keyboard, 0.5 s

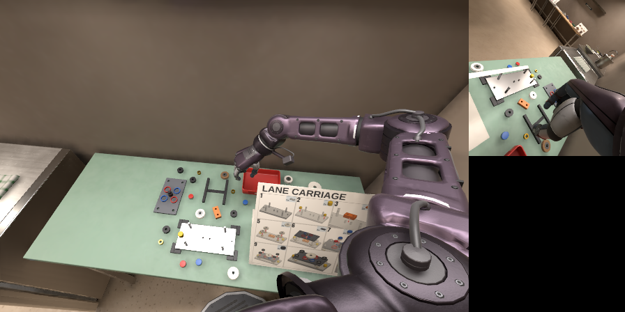R 34 555 361, 0 100 0, -96 0 -27, 19, tips 13 18 105, 13 61 105, 5 37 62, -8 34 56, -18 33 50. Base. Camera 757, 0 78 62, 100 0 0

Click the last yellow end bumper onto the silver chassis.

> x1 B -2 -82 5.7
